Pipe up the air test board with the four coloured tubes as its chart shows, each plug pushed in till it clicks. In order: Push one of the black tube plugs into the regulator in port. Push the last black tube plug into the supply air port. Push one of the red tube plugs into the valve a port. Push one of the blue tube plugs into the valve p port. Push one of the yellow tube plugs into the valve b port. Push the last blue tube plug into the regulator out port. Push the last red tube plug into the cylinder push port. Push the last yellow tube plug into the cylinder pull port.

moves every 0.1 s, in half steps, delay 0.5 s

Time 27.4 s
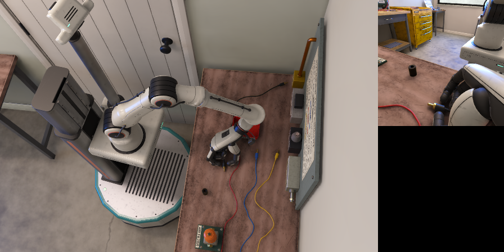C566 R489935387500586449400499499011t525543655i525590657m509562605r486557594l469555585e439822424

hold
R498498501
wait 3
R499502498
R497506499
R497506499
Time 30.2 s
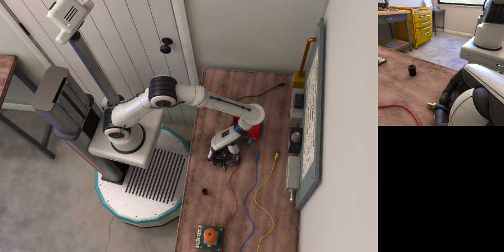C566 R489936387500586449400499499002t524549655i526582657m509562605r486557594l469555585e439822424

Rt502516491i503483490r500500496l501501496
Rt502518491i503482490m500500495r500500496
R496494497t503519491i504482490m500500495r500500496l501501496
R497480495t502515493i503485492r500500496
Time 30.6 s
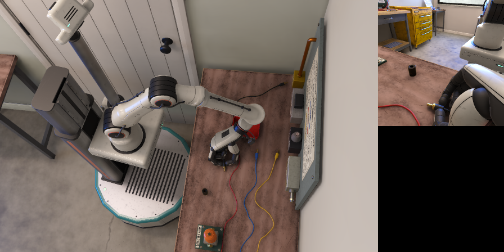C566 R489936387500586449400500499000t524551655i526581657m509562605r486557594l469555585e439822424

R498462488500498500500t502511495i500489495m500500496r500501496l501501497
R496448472500492500500t501508496i501492496m500500496r500501496l500501497
R495442455500486500500m500500496r500501496l500501497
R496434438500480500500t501509495i501491495m500500496r500501496l500501497
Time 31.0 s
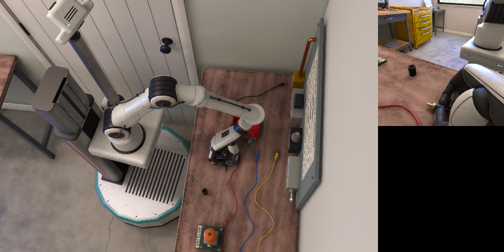C566 R489935387500586449400500499000t524552654i528579656m509562600r486557589l470557580e439822424

R497430429500476500500t502511494i502489494m500500496r500501496l500501497
R500426422501470502500t502513493i503487493m500501496l500501497
R505426422501466502500t502515492i503486492r499502498
R514428430500466500500t502517491i503484490m500502498
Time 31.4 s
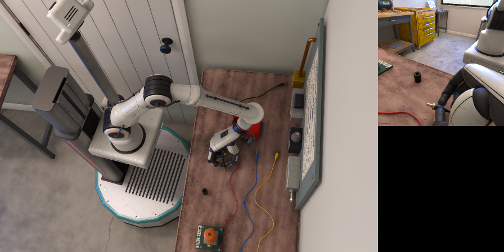C566 R489925381503586449400500493000t524551655i526578657m509562594r486558584l470558576e433816422

R523432442500466500500t503519490i503482489r499502499
R535438460501464502500r500502499
R546450484501462502500
R556468515500462500500
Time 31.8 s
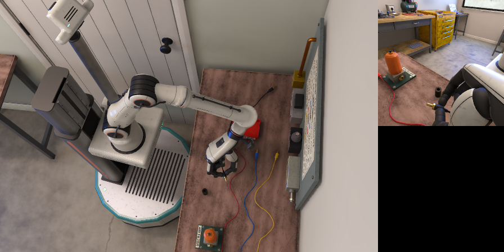C566 R490910365514587454404500470000t525551654i527578657m509563590r486559580l469559572e421808419

R559486541500464500500
R560502558500464500500
R559512570500464500500
R554520577501464502500
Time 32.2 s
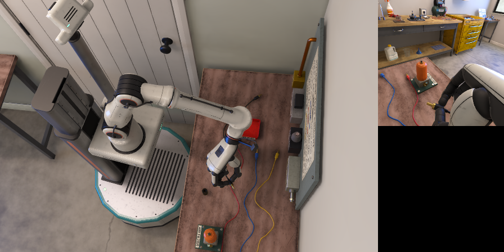C566 R499897357525589461416500446000t525551654i526578656m509564589r486561579l469559572e413805418

R553524583503464501500
R551528584503464501500
R547532586503466501500
R545534585503468501500
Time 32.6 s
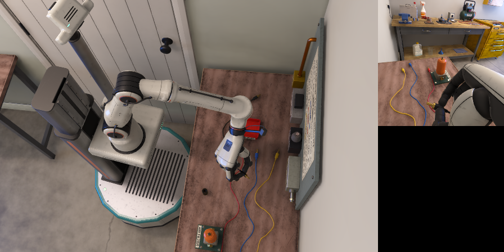C566 R512897368533589470434499425000t525551654i526578656m509564588r486561579l469559572e413805421

R545536585503470501500
R545536582503470501500
R544536579503472501500
R539532567503476501500
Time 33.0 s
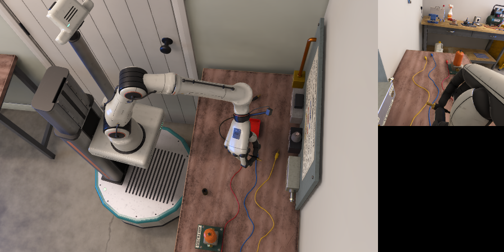C566 R524903387538590480456499410000t525551654i526578656m509564588r486561579l469559572e416806426

R533526552503480501500
R530520534502486499500
R526514518
R513508507504498498500
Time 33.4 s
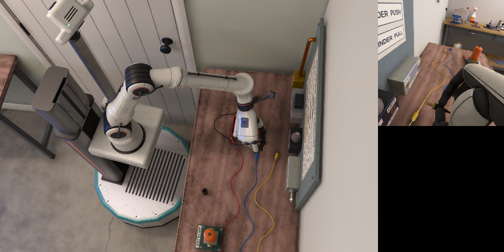C566 R536912408539591490478498402000t525551654i526578656m509564588r486561579l469559572e421809431

Rt502517491i503484491
Rt502514493i503487493
Rt501510495i502491495m500500499r499501499
R499498498500500500500t501508496i501493496
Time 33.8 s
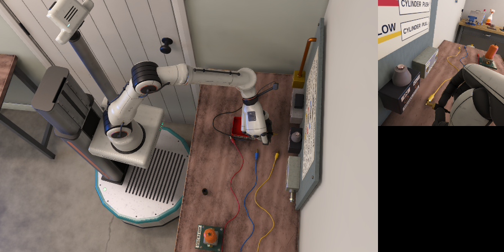C566 R542916414539592493486499401000t525551654i526578656m509564588r486561579l469559572e426812433

hold
Rm500500501
hold
R499498498
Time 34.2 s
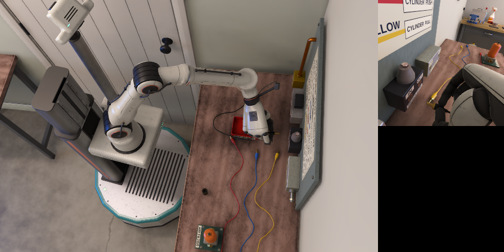C566 R543916415540591495487500401000t525551654i527578657m509564588r486561579l469559572e426812433

R514498497
R529498495501502502500
R534500495499504503500
R529498495t502509496i502491496
R520498496500502500500t502511494i502489494
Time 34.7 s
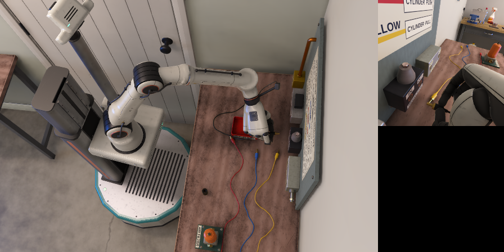C566 R543916414540592494486500401000t525551654i526578657m509564589r485562579l469559572e427813433

R514496497t502513494
R512498498t501511495i502490495
R510496497t501508496i501492496
R505496497
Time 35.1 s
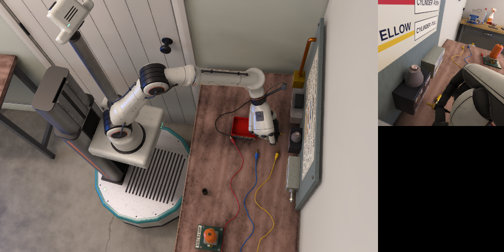C566 R551917413538592493485499401000t525551654i526578657m509564589r485562579l469559572e433817434

R504498498
R504498498
hold
hold
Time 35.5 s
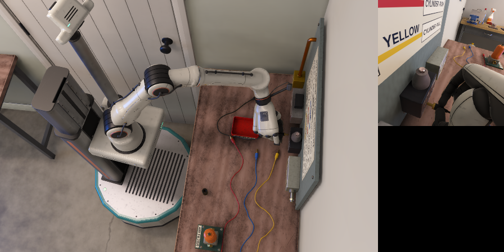C566 R553917413538592493484499401000t525551654i526578657m509564589r485562579l469560572e435819434

R504498498
R511498499
R515496498t502511495i502490495
R517496498t502513494i502488494
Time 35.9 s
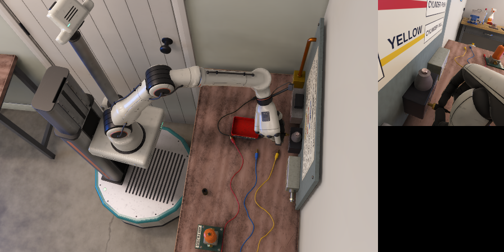C566 R554917413538592493484499401000t524551654i526578657m509564589r485562579l469559572e436820434

R517496498t503514493i503487492
R519498497t504516492i503485491
R519496497t505518491i503483490
R517496498i504482489
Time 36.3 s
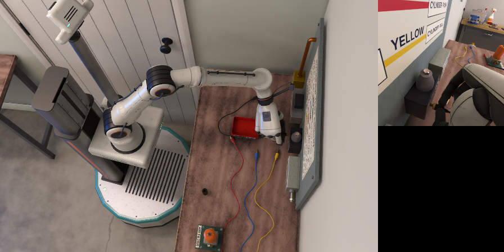C566 R556917413538592493484499401000t524551654i526579657m509564589r485562579l469559572e437821434

Ri502481488
hold
R497498499500496500500
R488498500
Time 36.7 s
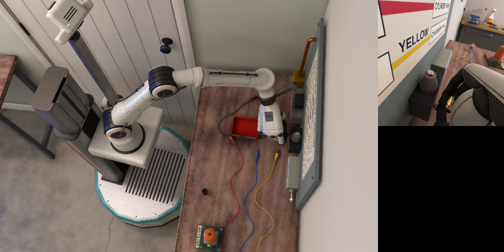C566 R558917412538592493483499401000t522552654i528579657m509564589r485562579l469559572e439823434

R486498499
R484498500
Rt502519490
hold
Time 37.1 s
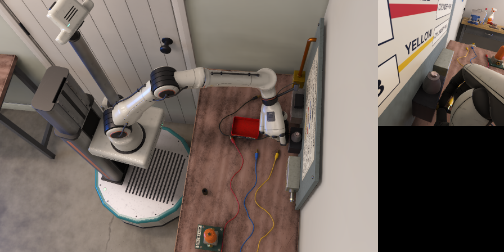C566 R559917412539592494484500401000t523552654i526579657m509564589r485562579l469559572e440823434

hold
hold
hold
hold
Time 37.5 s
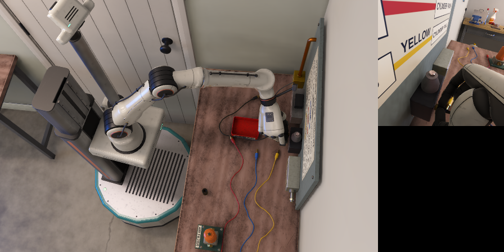C566 R558917412538592494485500401000t524552654i526578657m509564589r485562579l469559572e438822434

R497496499t500518490i504481488
R500496500
R504496498
R506496499
R509496500
R511496499
R511496499
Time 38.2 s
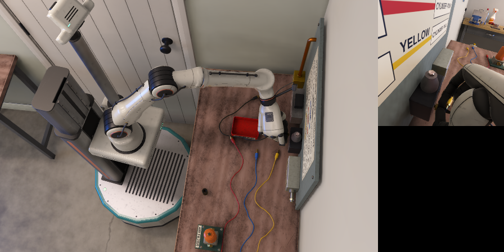C566 R558917412538592494485500401000t524552654i526578657m509564589r485562579l469559572e439822434

R509496500
hold
hold
R504496500t502518491
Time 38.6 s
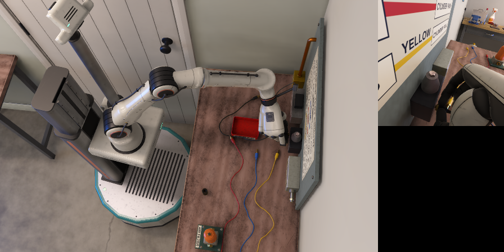C566 R559917412538592494484500401000t522552654i526579657m509564589r485562579l469559572e440823434

R499496498
R496498500
R493498499
Rt501517491
hold
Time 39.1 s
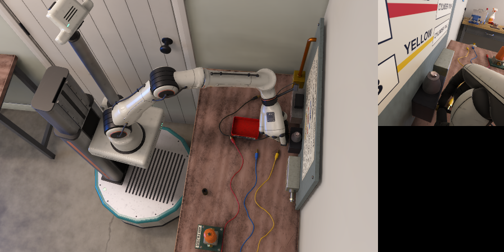C566 R559917412538592494484500401000t521552654i526579657m509564589r485562579l469559572e440823434

hold
Rt500509495i502490494
Rt501500500i500499500l500500501
Rt500499500i500501500l500500501
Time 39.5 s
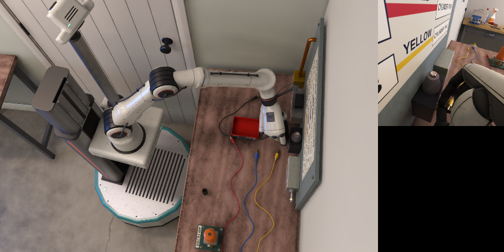C566 R559917412539592494485500401000t522552654i527579657m509564589r485562579l469559572e439823434

Rt500498500i500502500l501500500
Rt499498500i499502500l501500500
Rt499497500i499503500
Rt500492500i498510499m500498506r500498505l501497503
Rt502493500i499510499m500497510r500499506l500498503
Rt502496500i499506499m500498512r501495507l501497508
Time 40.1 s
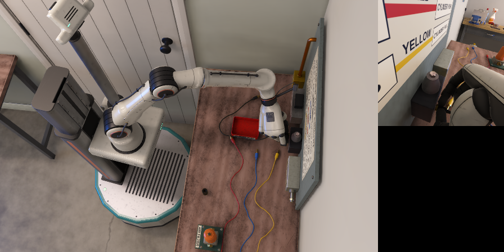C566 R559916412538592494485500401000t522551654i527580658m509564589r485562579l468559572e439822434

Rt502500500m500500509r501498508l501499505
Ri500499500m500501506r500500505l501500503
Rm500500503r500501505l501499504
R493490499m500500502r500500503
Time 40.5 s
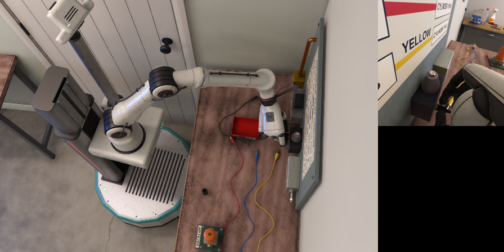C566 R559917412538592494485500401010t522544654i525589657m509562594r485560583l469557574e439822434

R483474502m500500502r500498503l501499504
R473462513500498500500r500499502
R462458526500494500500
R451462543499484498500
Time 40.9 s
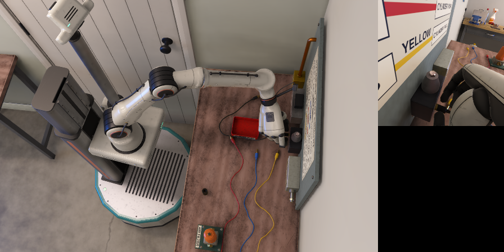C566 R559917412538592494485500401011t524544654i525590657m509562604r486559590l469556580e439822434

R442470560500474496500l500500501
R437484569502470495500
R437498572502468495500
R439510572500466496500
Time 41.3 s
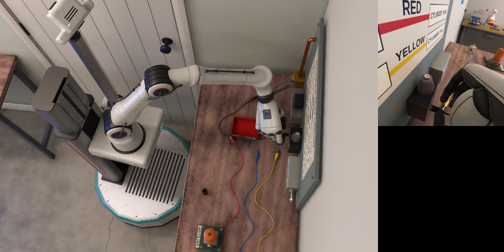C566 R552909417539592495488499401011t524544654i525590657m509562605r486557594l470555584e433817434

R443516570503464496500
R445524567503464496500
R447532566503464496500
R451538564504466495500
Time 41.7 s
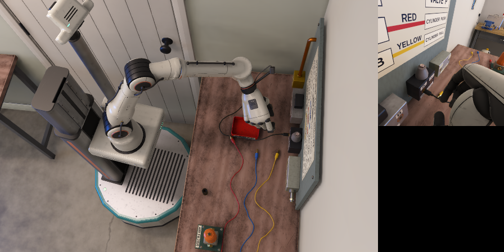C566 R541906431543590503509499400011t524544654i525590657m509562605r486557594l470555585e416807435

R454544562504466495500
R463548553504470495500
R478546539505474497500
R491542530504480498500
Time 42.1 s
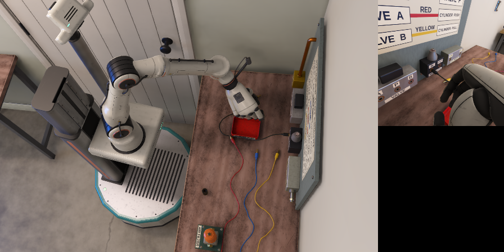C566 R529912447544589516535499406011t524544654i525590657m509562605r486557594l470555585e404802434

R502534517502490499500
R505522509502496499500
hold
R501500497500500500500
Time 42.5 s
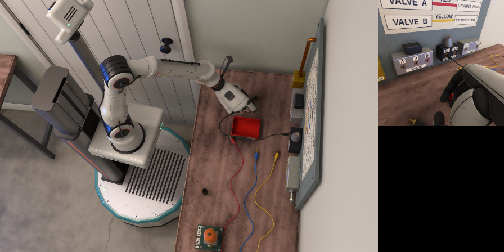C566 R521922460542587528556500417011t524544654i525590657m509562605r486557594l470555585e401801434

hold
R499498498
R505502504500502500500
R518508513500504500500
